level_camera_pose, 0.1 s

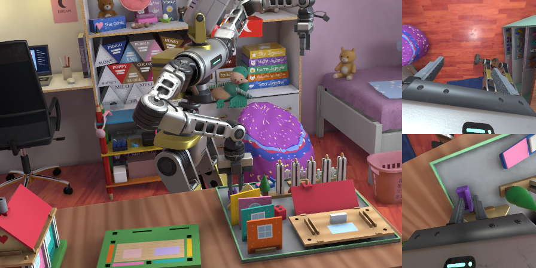R 68 764 1434, 0 100 0, 100 0 7, 22. L 422 457 2093, 0 100 0, -37 0 -93, 110. Base. Camera 1608, -2 36 93, 100 6 0
R517691609500600500600500507022 L605614773500600500463500407110 B500500500

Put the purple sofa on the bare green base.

R517692608500600500600500507022
